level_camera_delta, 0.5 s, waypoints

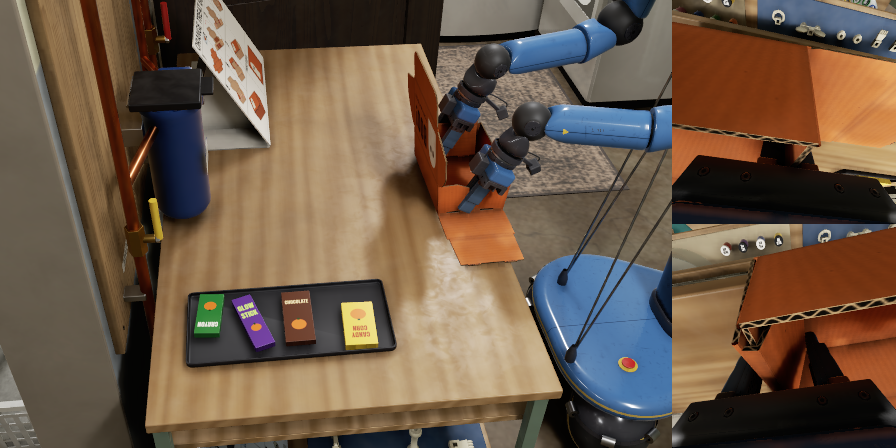R 246 1012 1483, -44 90 -6, 15 0 -99, 52. L 283 1019 1272, -48 88 -6, 11 0 -99, 7. Base. Camera 1822, 1 65 76, 100 -1 0

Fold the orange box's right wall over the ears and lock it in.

R499501499500501499448 L504513498500501500493 B500500500
